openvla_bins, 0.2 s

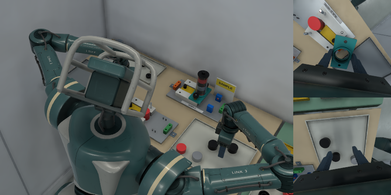R 294 190 1359, -1 70 72, -46 63 -63, 63. L -105 -30 1532, -1 69 73, -100 -6 3, 57. Base. Camera 1192, 1 -69 -72

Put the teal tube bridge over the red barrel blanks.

128 128 128 128 128 128 146 162 144 109 127 159 160 112 128 128 128
